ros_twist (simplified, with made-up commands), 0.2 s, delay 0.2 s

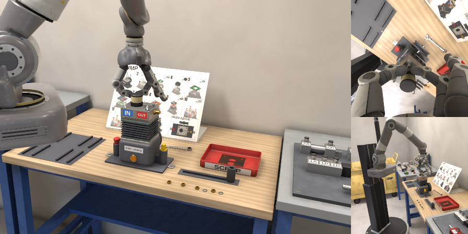R 444 262 1011, 0 0 -100, 100 -9 0, 7, tips 0 -18 158, 30 95 176, 0 13 160, -30 101 174. Base. Camera 46 -879 1354, 42 85 -33, 90 -43 4

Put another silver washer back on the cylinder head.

twist: {linear: {x: 0.000, y: 0.000, z: -0.019}, angular: {x: 0.00, y: 0.00, z: 0.00}}
gripper: {position: 0.000}
thumb: {thumb_x: 0.000, thumb_y: 0.000, thumb_z: 0.000}
index: {index_x: 0.000, index_y: 0.000, index_z: 0.000}
middle: {middle_x: 0.000, middle_y: 0.000, middle_z: 0.000}
ring: {ring_x: 0.000, ring_y: 0.000, ring_z: 0.000}
cmd_vel: {linear: {x: 0.000, y: 0.000}, angular: {z: 0.00}}
